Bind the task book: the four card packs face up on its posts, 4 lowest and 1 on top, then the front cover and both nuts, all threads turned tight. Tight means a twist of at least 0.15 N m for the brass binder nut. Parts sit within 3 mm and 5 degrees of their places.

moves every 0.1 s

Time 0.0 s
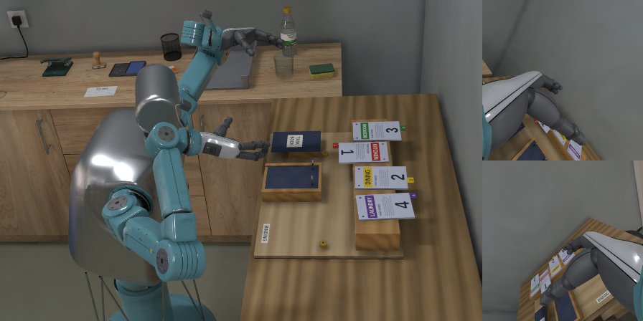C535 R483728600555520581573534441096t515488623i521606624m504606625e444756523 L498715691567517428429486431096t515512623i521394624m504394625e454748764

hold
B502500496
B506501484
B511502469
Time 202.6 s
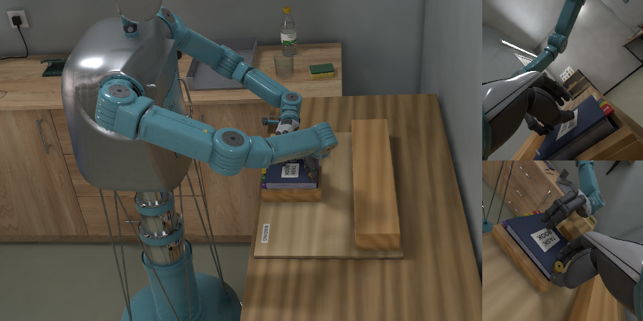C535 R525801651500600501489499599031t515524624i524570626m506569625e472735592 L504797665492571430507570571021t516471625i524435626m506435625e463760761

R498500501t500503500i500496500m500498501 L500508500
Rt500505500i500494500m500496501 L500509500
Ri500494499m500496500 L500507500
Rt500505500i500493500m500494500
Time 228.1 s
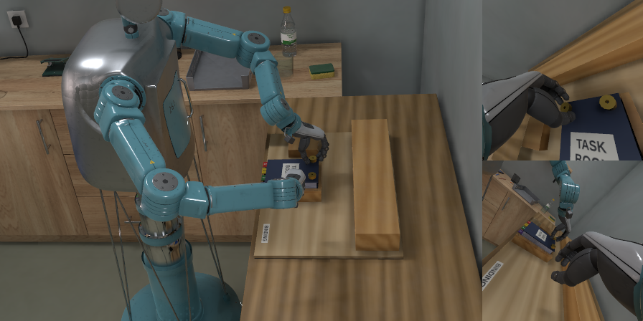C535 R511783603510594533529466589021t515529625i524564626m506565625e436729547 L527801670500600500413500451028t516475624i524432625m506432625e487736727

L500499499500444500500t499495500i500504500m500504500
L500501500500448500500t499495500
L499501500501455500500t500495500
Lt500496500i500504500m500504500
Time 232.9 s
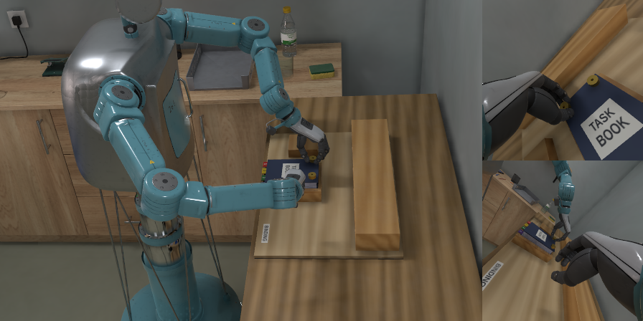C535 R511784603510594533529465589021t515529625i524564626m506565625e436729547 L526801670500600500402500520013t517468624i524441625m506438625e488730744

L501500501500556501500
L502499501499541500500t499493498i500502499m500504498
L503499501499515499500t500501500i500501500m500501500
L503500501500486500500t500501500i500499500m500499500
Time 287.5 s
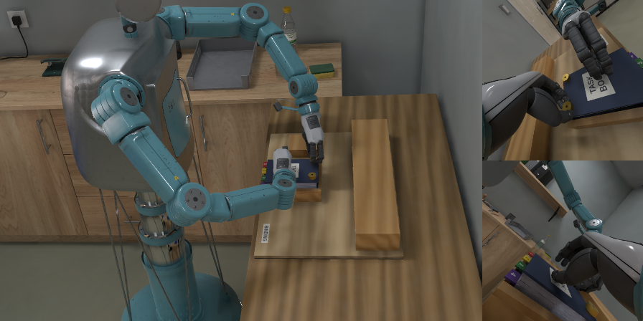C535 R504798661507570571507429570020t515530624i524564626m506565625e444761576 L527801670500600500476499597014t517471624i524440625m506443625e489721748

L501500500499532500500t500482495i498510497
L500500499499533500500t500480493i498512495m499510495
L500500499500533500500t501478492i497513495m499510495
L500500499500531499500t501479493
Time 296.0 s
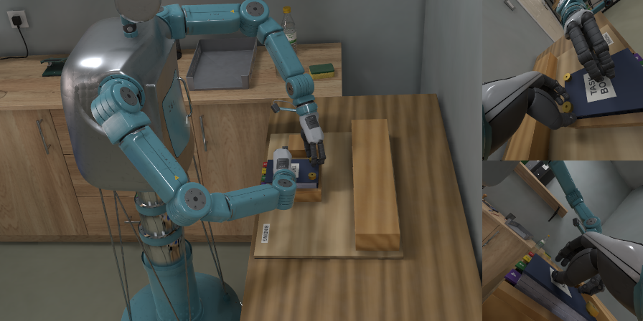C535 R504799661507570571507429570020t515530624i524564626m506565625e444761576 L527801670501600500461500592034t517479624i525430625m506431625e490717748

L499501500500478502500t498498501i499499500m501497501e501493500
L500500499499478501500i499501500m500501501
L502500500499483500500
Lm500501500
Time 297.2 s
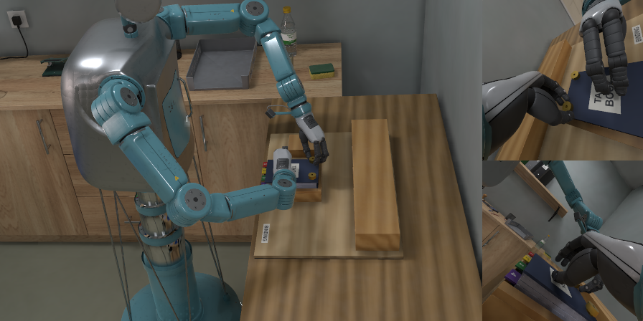C535 R504799661507570571507429570020t515530624i524564626m506565625e444761576 L527800671500600500439500579022t515471625i524435625m506435625e489717749

L501501500t500494500i500505500m500505500
Lt500499500i500505500m500505500
L501501499500504500500t500500499i500501500m500505500
L501501499500510500500m500506500
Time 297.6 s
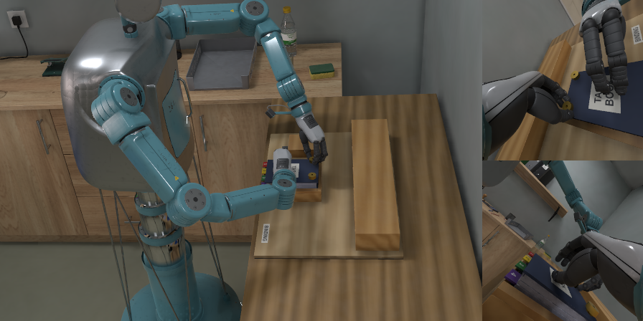C535 R504799661507570571507429570020t515530624i524564626m506565625e444761576 L527800671500600500440500580017t515471625i524438626m506440626e489716749

L501501500501516500500t501491498i499504499m500502499
L501501500501519500500t502480495i499509497m500505497e501497495
L501501499500521500500t502476492i498512496m500507495e497518505
L502500499499525500500t501476492i498512496m500508496e493536509
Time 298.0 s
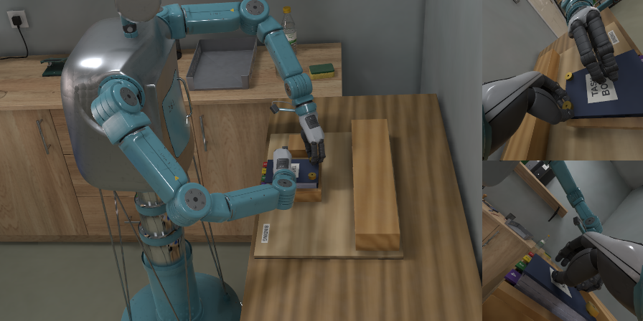C535 R504799661507570571507429570020t515530624i524564626m506565625e444761576 L527801671500600501462499593014t517469625i524439626m506442625e490717748

L502500499500529500500t501473489i497513495m499509495
L501500498500531500500t500471488i497515495m499510495
L501500498499532500500
L501500498499533500500
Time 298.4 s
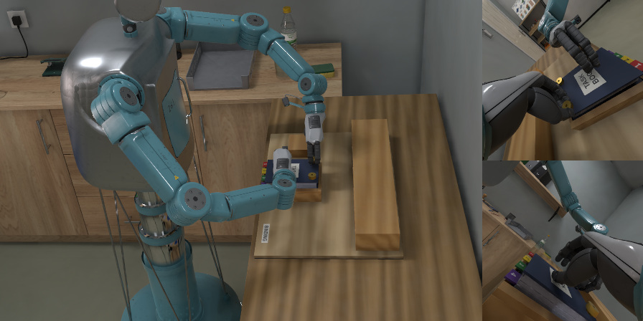C535 R504799661507570571507429570020t515530624i524564626m506565625e444761576 L527801671500600501498499600012t518468624i524438626m506443624e488729745

L501500497500532500500t499472489i498516494
L500500497500521500500
L500500498500509500500
hold
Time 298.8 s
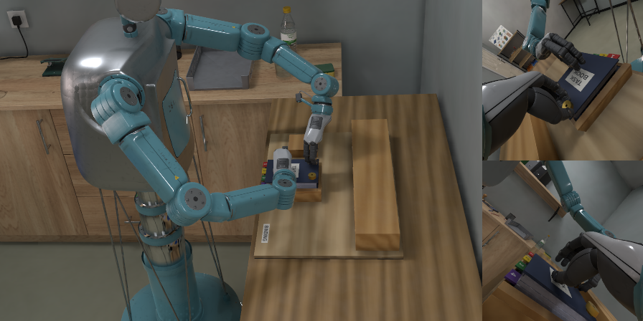C535 R504799661507570571507429570020t515530624i524564626m506565625e444761576 L527801670500600500533500594012t518468625i525439626m506443624e488732736

Lt498472489m500509496
hold
hold
L501501500
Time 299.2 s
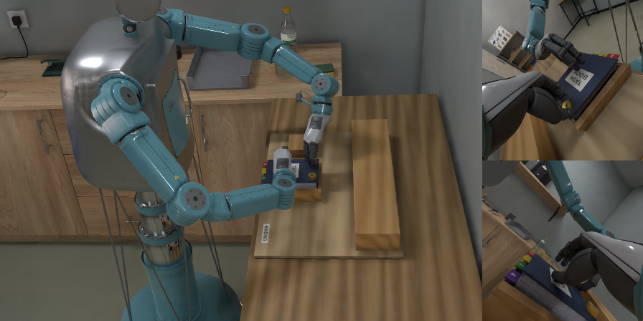C535 R504799661507570571507429570020t515530624i524564626m506565625e444761576 L527801670500600500534500594012t517468625i525439626m506442625e488732736

hold
hold
Lt497472488
hold
hold
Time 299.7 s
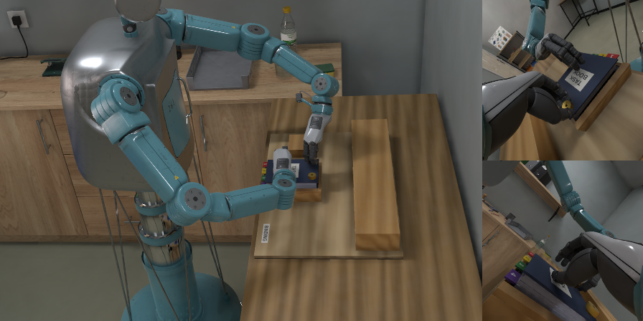C535 R504799661507570571507429570020t515530624i524564626m506565625e444761576 L527801670500600500534500594012t516467624i525439626m506442625e488732736

Rt498479502
hold
L501500499500499500500t498479492i497511496m500508496
L501500499500495500500t499493498i499504499m500503499
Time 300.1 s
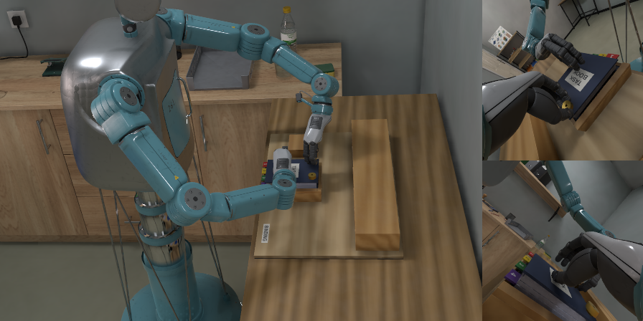C535 R504799661507570571507429570020t515530624i524564626m506565625e444761576 L527801670500600500534500594012t516467624i525439626m506442625e488732736

L501500498500489500500t500501500i500499500m500499500
L502500499501475500500t500501500
L502500500501463500500t500501500i500498500m500498500e500485532
L501501501500463500500t500501500i500498500m500497500e502477526
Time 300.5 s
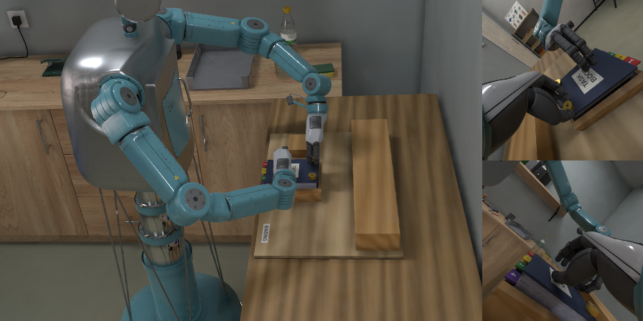C535 R504799661507570571507429570020t515530624i524564626m506565625e444761576 L527801670500600501501499600017t516470625i525437626m506441625e488729745

L500500501499469500500t500504499i500494499m500493500
L500500500499473500500t500507499i499493499m500491500
L500500500499474501500t499498500i498506500m501504501
Rt497479502 L499501500500475501500t499499500i499504500m501504500e502487499
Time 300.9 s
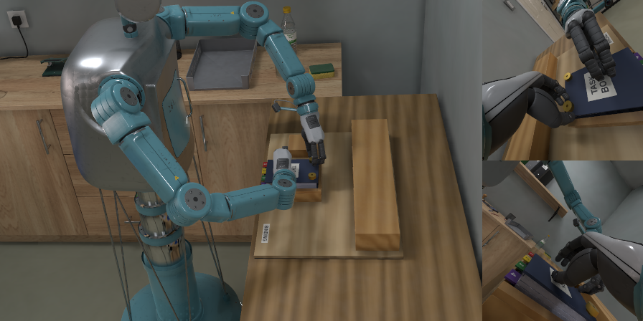C535 R504799661507570571507429570020t515530624i524564626m506565625e444761576 L527801671501600500465500594027t516475624i525432625m506434625e489718749

L499501500500476501500t500499500e497507507
L501500500499480500500i500501500m500506500
Lt501493499i499504500m499504499
Lt501483496i498509498m499508497
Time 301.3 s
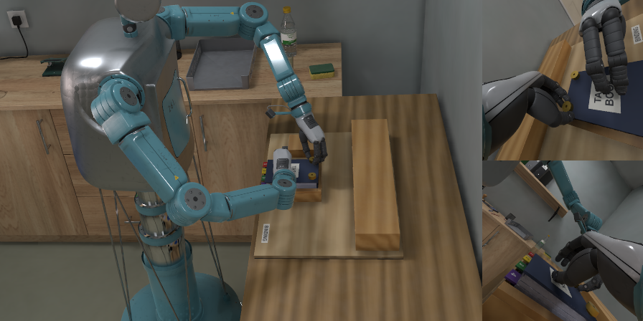C535 R504799661507570571507429570020t515530624i524564626m506565625e444761576 L527800671500600499439501579019t515473624i524437626m507441626e488721751

Lt502474492i498513496m499511494
Lt501481494i498510496m500508496
Li499511496
L501500500500502500500
L501500500500507500500
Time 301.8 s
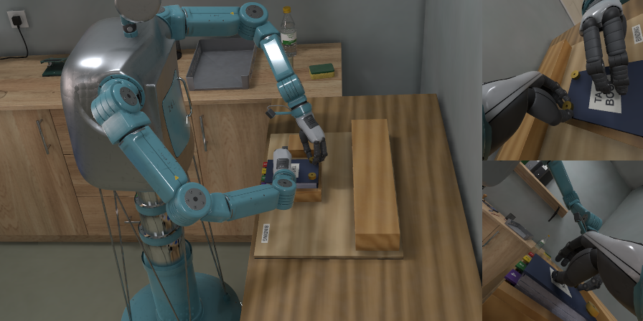C535 R504799661507570571507429570020t515530624i524564626m506565625e444761576 L527801671500600500439500580013t515469624i525439625m507442625e488721751

L501501499501514500500
Rt498479503 L501501499501520500500
L502500499500524500500
Rt498479502 L502500499500527500500i497510497e495524501
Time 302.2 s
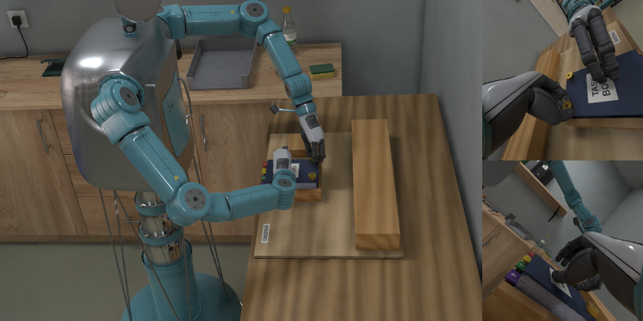C535 R504798661507570571507429570019t515530625i524564626m506565625e444761576 L527801671500600501461500592013t518469624i525439625m506443624e489719749

L501500499500530500500t498479493i497511496m499507497
L501500499499532500500t498477491i497513495m499507496
L501500498499533500500t497480493i497512496m500507497
L501500498500533500500t497477491i497514495m500507496
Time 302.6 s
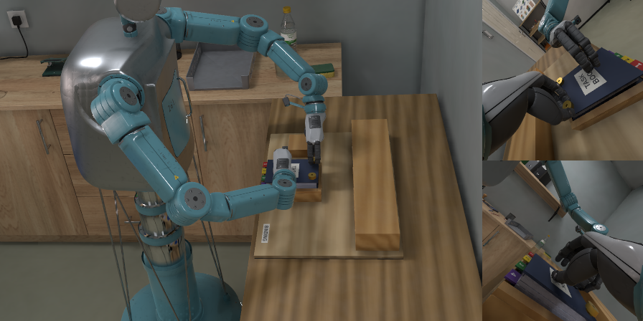C535 R504799661507570571507429570020t515530624i524564626m506565625e444761576 L527801670500600500504500600012t519468624i524439625m506444624e487730745

L501500498500531500500t497475490i497515495m500508496
L500500498500521500500
Lt496475490
hold
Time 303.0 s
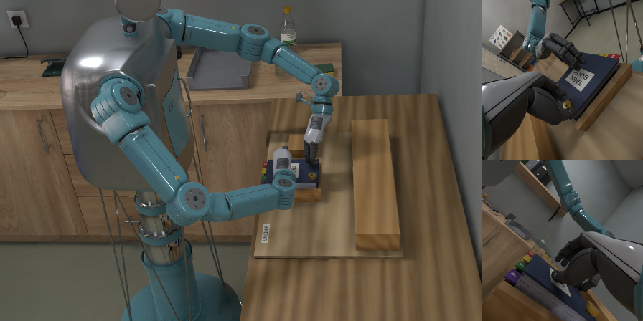C535 R504799661507570571507429570020t515530624i524564626m506565625e444761576 L527801670500600500534500594012t519468624i524439626m506444624e488732736

Rt497478501
hold
hold
L501500499500496500500t497486495i499509497m500504498
L501500499500489500500t500499500i500501500m500501500
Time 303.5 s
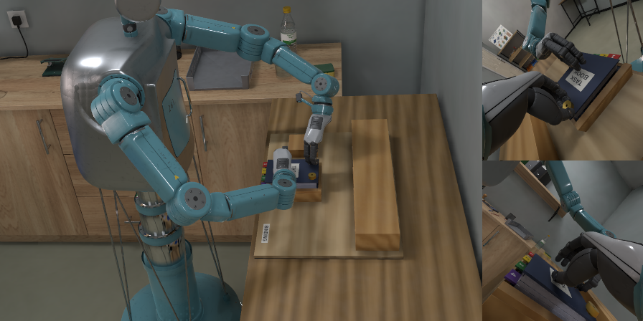C535 R504799661507570571507429570020t515530624i524564626m506565625e444761576 L527801670500600500532500595012t519468624i524439626m506444624e488732736

L501500500501474499500t500501500i500499500m500499500e501492528
L502501501501463499500t500501500i499498500m500498500
L501501501499463500500t500501500i499498500m500497500e501479528
L500500501499469500500t500502500i500497500m500497500
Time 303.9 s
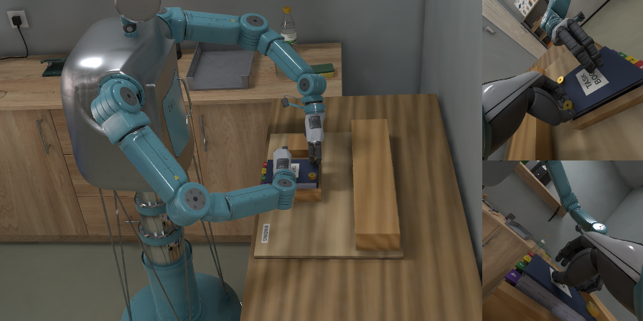C535 R504799661507570571507429570020t515530624i524564626m506565625e444761576 L527801670501600500488500599017t518471624i524436626m506442625e488727748

Rt498479502 L500500501500472500500t498504500i500496500m500493501
L499501500500473501500t497499500i500507500m501504501
L499501500499474501500t497499500i500507499m501504500e501491503
L499500500499475501500e496511509
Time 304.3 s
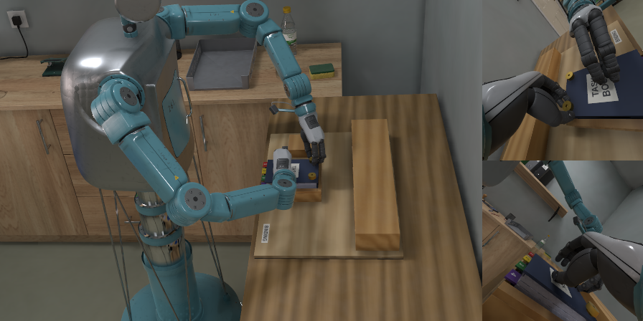C535 R504799661507570571507429570020t515530624i524564626m506565625e444761576 L527801670500600500452500588018t516472624i524438626m507440626e489718749

L501500501499482500500t499497500m500502499
L502500501500491500500t501486497i499507498m499507497
Lt502477492i498512496m499511494
Lt503474490i497514495m499513493
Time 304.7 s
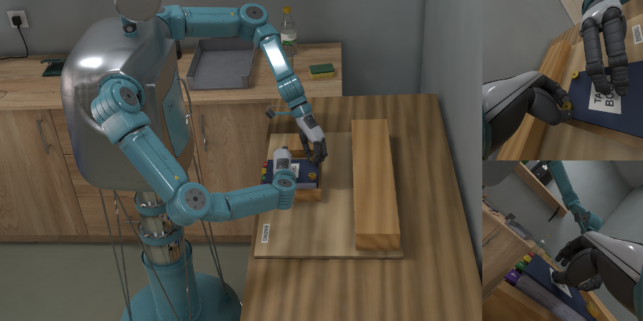C535 R504799661507570571507429570020t515530624i524564626m506565625e444761576 L527800670500600500439500579015t515470624i524440626m506441626e488722751

Lt502482494i498510496m500509496
hold
L502500500500503500500t502480493i497512496m499510496
L501500500500508500500t502477491i497513495m499511494
L501500500500515500500t502475490i497514495m499512494
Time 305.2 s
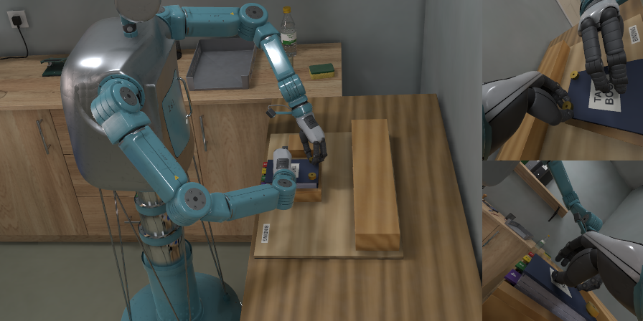C535 R504799661507570571507429570020t515530624i524564626m506565625e444761576 L527801671500600500443500582013t516469624i524440625m506442625e488721751

L502501500500522500500m499511494
L502500500500526500500t500477491m499510495
Rt498480503 L502500499500529500500t498482494i497511496m500507497
L502500499500531500500t497479492i496513495m500507496
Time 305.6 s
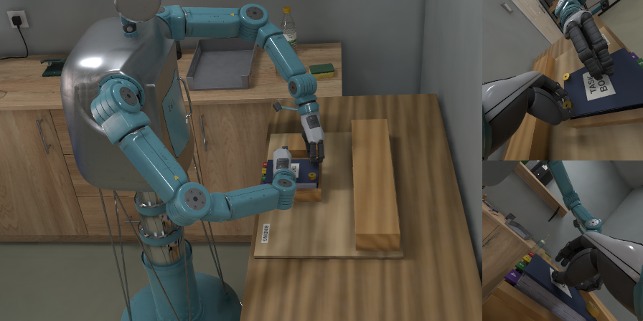C535 R504799661507570571507429570020t515530624i524564626m506565625e444761576 L527801671500600500474500597012t519469624i525440626m506444624e488723749

L501500499500532500500t497476491i496515494m500509496
Rt498479502 L501500498500533500500t495476490
L501500498500533500500m500508496
Rt498479501 L501500498499529500500t494476490
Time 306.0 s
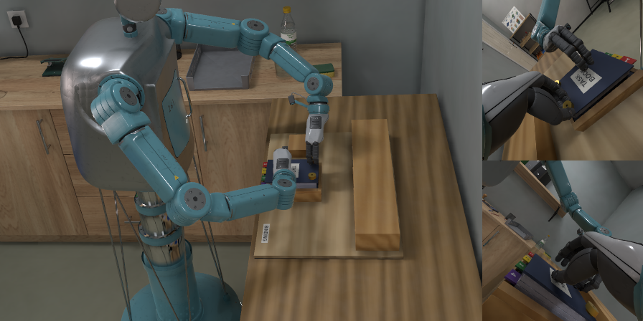C535 R504798661507570571507429570019t515530625i524564626m506565625e444761576 L527801670500600500519500598012t520469624i524439626m506444625e488731741

L501500498500517500500
hold
L501499499
Rt498479502 L501499499500501499500t493476490
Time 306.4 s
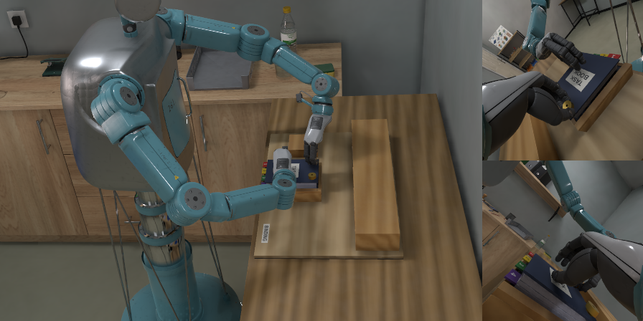C535 R504799661507570571507429570020t515530624i524564626m506565625e444761576 L527801670500600500533500594012t520469624i524440626m506444624e488732735

hold
hold
L499500500500495500500t495484495i498510497m500505498
L498500500501488500500t499496499i500502499m500501499
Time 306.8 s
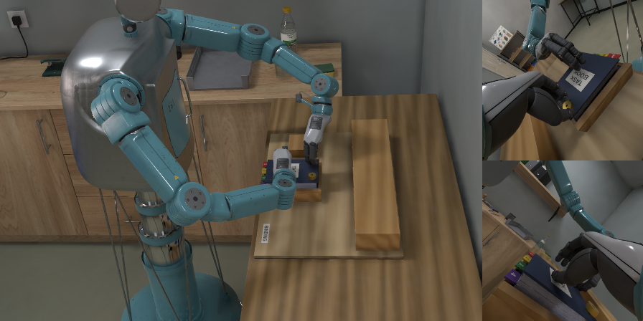C535 R504799661507570571507429570020t515530624i524564626m506565625e444761576 L527801670500600499531501595013t518469624i524440625m506444625e488732737

Rt498478501 L499500501501475500500t501501500i500499500m500499500e500490528
L500500500501464500500t502501500i500498500
Rt497478501 L499500500500464501500t502501500i500497500m500499500e502476524
L499500500499470501500t501502500i500497500m500499500
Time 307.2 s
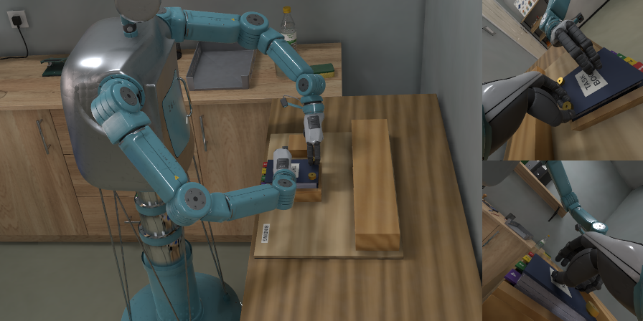C535 R504799661507570571507429570020t515530624i524564626m506565625e444761576 L527801670501600501494499600017t519472624i524438626m506441625e488726747

L500501500499473500500t500506500i500493500m500491500
Rt498479502 L500501500500475500500t497507500m500488499
L499500500500476501500t497505500i499495500e502485499
L499500500499476501500t497500500m500496500e498504506
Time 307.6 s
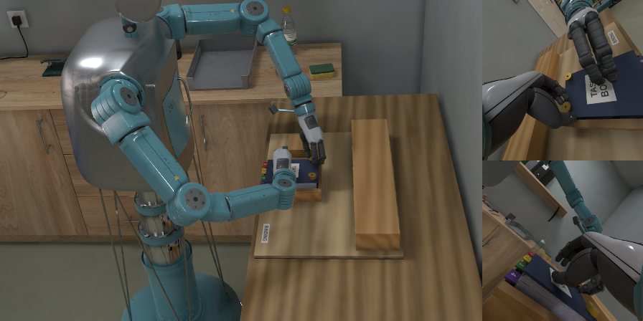C535 R504799661507570571507429570020t515530623i524564626m506565625e444761576 L526800670500600501455499589033t517478624i524431626m506430625e490716748

L501501500499479500500
L503500500499488500500
L503500500500496500500
Rt498480503
